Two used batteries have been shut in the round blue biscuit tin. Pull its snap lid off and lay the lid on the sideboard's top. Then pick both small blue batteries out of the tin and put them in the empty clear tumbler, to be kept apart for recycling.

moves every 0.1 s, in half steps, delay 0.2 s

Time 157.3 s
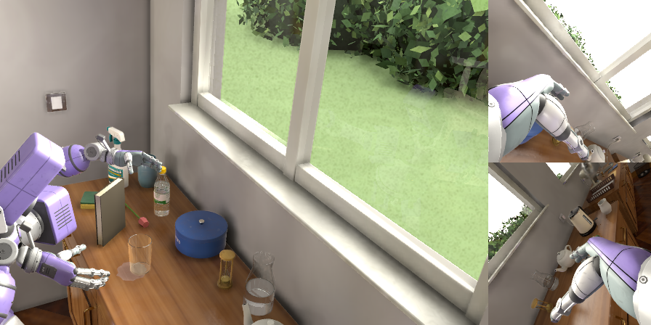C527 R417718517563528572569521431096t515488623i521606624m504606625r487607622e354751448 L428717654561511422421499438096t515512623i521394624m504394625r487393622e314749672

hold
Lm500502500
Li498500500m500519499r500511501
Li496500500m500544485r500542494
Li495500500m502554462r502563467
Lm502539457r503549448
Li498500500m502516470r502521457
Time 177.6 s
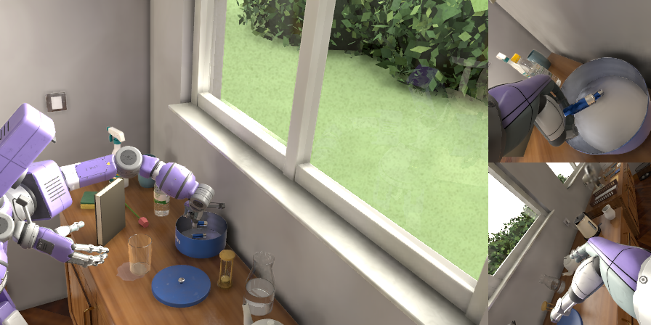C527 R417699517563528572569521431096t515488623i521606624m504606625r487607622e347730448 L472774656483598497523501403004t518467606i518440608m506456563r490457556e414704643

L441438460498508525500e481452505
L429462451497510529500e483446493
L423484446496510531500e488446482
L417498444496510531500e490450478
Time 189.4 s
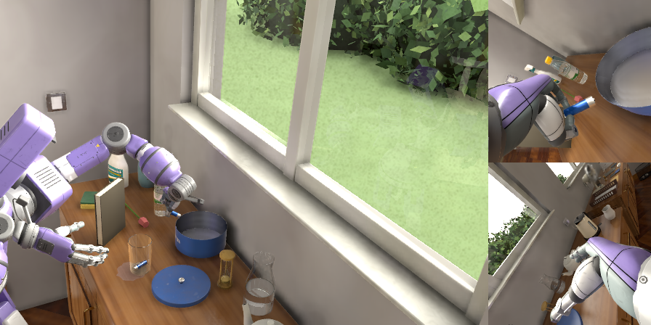C527 R417699517563528572569521431096t515488623i521606624m504606625r487607622e347730448 L445760643457590502510507401005t517467606i518440608m507455563r490457556e406686644

L445508434493506527500
L451508441493504523500
L456506445493504523500
L461504453494502519500
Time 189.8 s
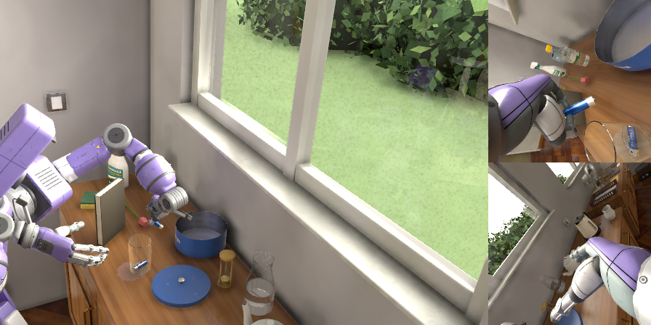C527 R417699517563528572569521431096t515488623i521606624m504606625r487607622e347730448 L433760628441580500505504400005t517467606i518440608m507455563r490457556e409685639

L466504458495502517500
L473504467496502514500
L480502476496502509500
L488502486
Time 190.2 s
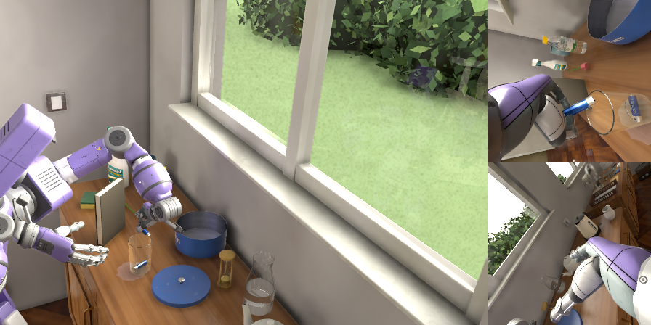C527 R417699517563528572569521431096t515488623i521606624m504606625r487607622e347730448 L425761620431572499502501400005t517467606i518440608m507455563r490457556e411685635

L496500494499500502500
hold
L502500501
L502502501
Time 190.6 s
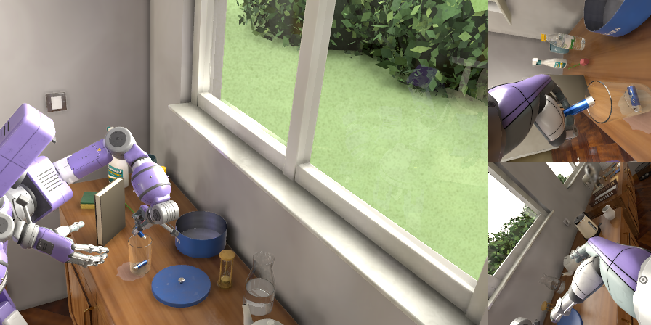C527 R417699517563528572569521431096t515488623i521606624m504606625r487607622e347730448 L423761618429571499501500400005t517467606i518440608m507455563r490457556e411685634

L502512501
L502524501
L502536501
L502540501
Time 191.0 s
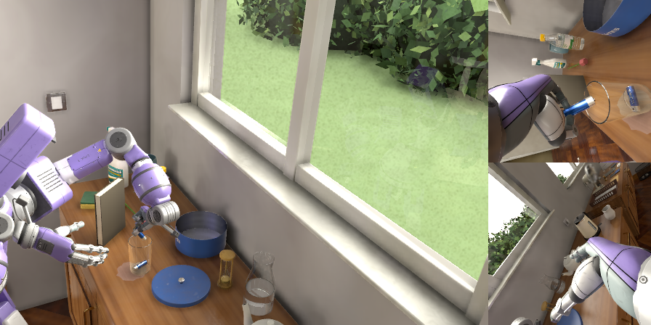C527 R417699517563528572569521431096t515488623i521606624m504606625r487607622e347730448 L424763618429571499502500400005t517467606i518440608m507455563r490457556e412686634

L500540500
L500534500
L500526500
L500518500
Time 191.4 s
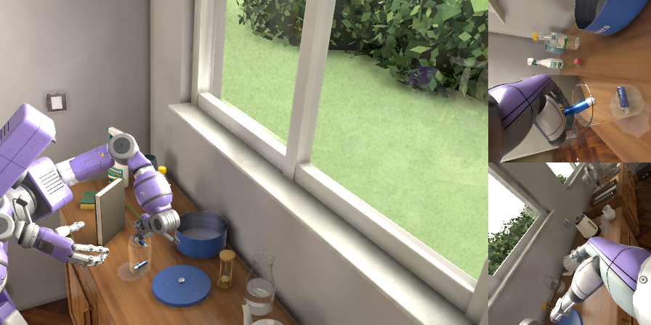C527 R417699517563528572569521431096t515488623i521606624m504606625r487607622e347730448 L424771618429571499502500400005t517467606i518440608m507455563r490457556e415690632

L500510500
hold
hold
L500500500t500497498i501505497
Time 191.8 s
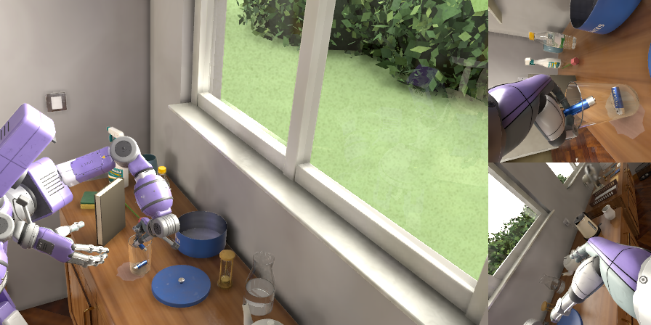C527 R417699517563528572569521431096t515488623i521606624m504606625r487607622e347730448 L424774618429571499502500400005t517467606i518440608m507455563r490457556e415692631

Lt500499499i500502499
Lt500501500i500499500
Lt500502500i500499500
Lt500503501i500499500
Lt500503500i500498500
Lt499506501i499494500m500501503r500501503
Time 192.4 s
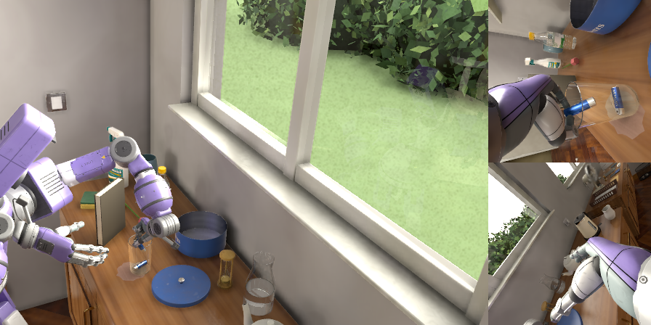C527 R417699517563528572569521431096t515488623i521606624m504606625r487607622e347730448 L424774618429571499502500400007t518469606i518439609m507455563r490457556e415692631

Lt499504500i499494499m500501507r500501505
Lt500502500m500502507r500501505
Lm500500506r500501506
L500498500m500500505r500501505
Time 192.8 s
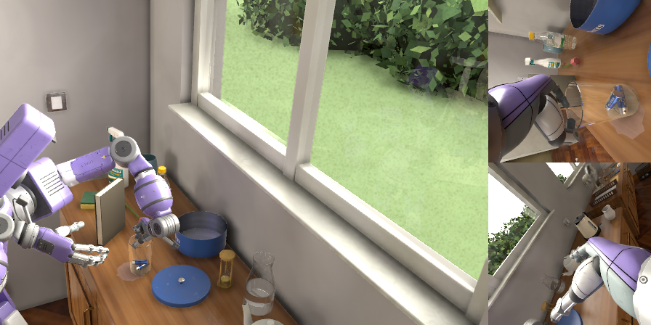C527 R417699517563528572569521431096t515488623i521606624m504606625r487607622e347730448 L424774618429571499502500400015t517474607i517433608m507457568r490458560e415692631

L500488500r500501504
L500476500499500497500
L500462500500500496500
L496454498500500494500
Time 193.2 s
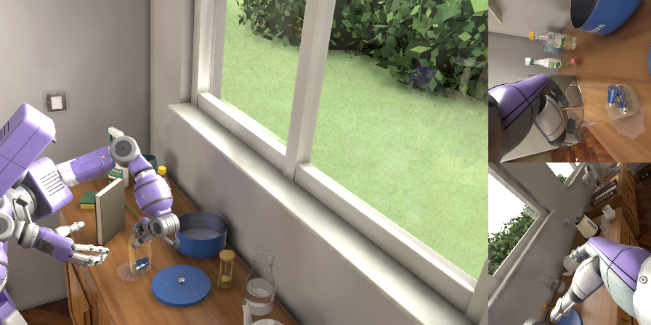C527 R417699517563528572569521431096t515488623i521606624m504606625r487607622e347730448 L424772618429571499502500400015t517474607i517432608m507457574r490460565e414690632

L492442499501500492500
L487438499501500487500
L484438498500500485500
L482444497500500485500
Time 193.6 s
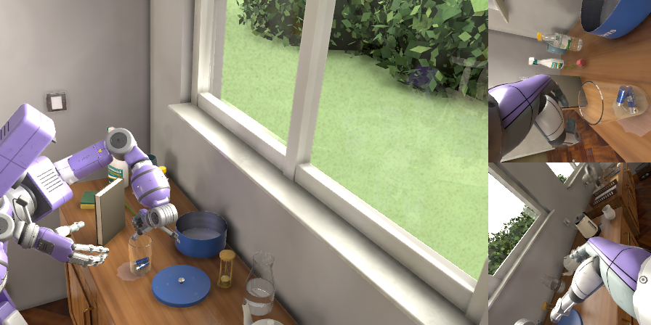C527 R417699517563528572569521431096t515488623i521606624m504606625r487607622e347730448 L423762618434575499502500400015t517474607i517432608m507457574r490460566e409683636

L482452497501500487500
L482460497501500487500
L486466498500500489500
L487472499499500491500
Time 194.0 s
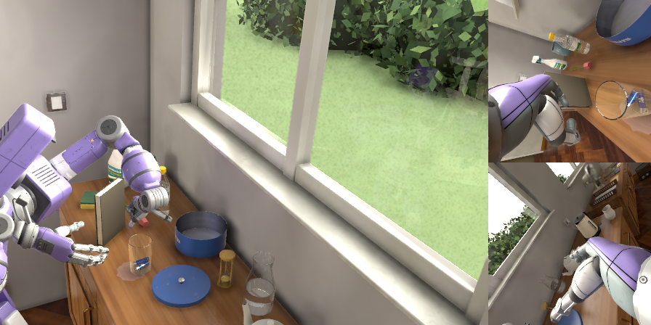C527 R417699517563528572569521431096t515488623i521606624m504606625r487607622e347730448 L419751617442582499501500400015t517474607i517432608m507457574r490460566e402676640

L494486500
hold
hold
L500500500
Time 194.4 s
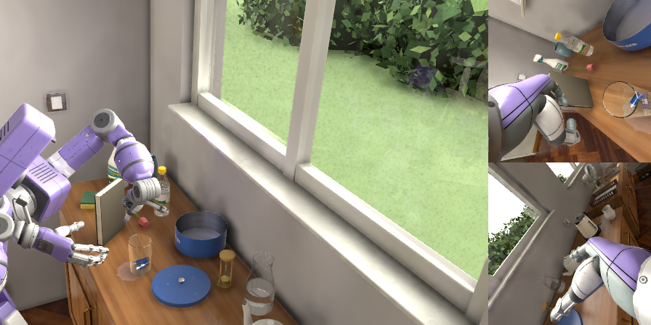C527 R417699517563528572569521431096t515488623i521606624m504606625r487607622e347730448 L417746617447585499501500400015t517474607i517432608m507457574r490460566e399673642

hold
hold
hold
hold
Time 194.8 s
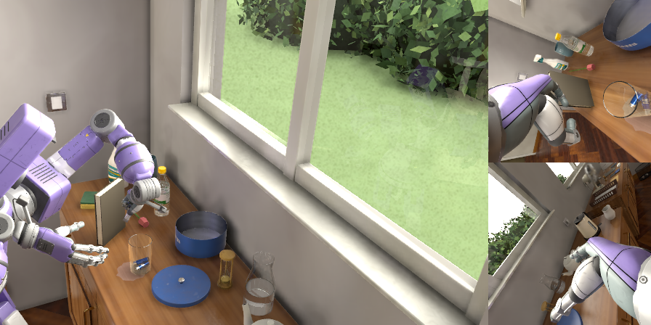C527 R417699517563528572569521431096t515488623i521606624m504606625r487607622e347730448 L417746617447585499501500400015t517474607i517432608m507457574r490460566e399673642

hold
hold
hold
hold
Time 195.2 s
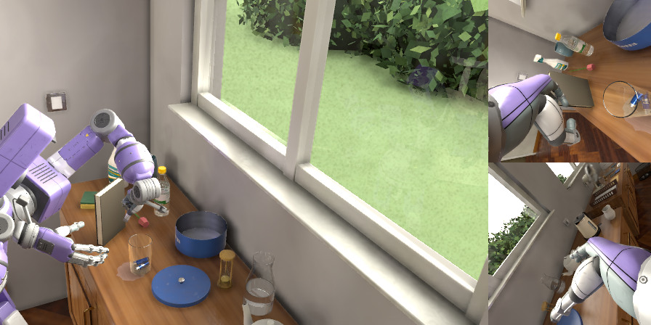C527 R417699517563528572569521431096t515488623i521606624m504606625r487607622e347730448 L417746617447585499501500400015t517474607i517432608m507457574r490460566e399673642

done
